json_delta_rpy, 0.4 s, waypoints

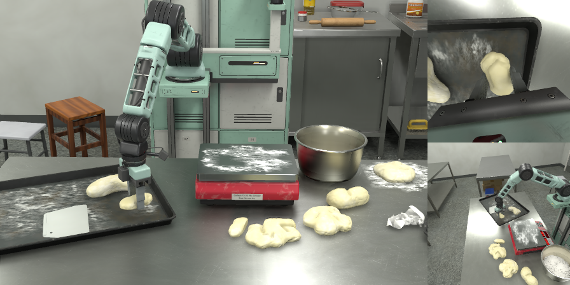R 780 -225 856, 1 0 -100, 84 54 1, 44. Camera 2272 35 1661, -92 -2 -38, -3 100 0

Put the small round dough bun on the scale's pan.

{"arm": {"position": {"x": -5.7, "y": 7.2, "z": 13.7}, "rotation": {"roll": 0.1, "pitch": 0.6, "yaw": 0.5}, "grip": 0.39}}
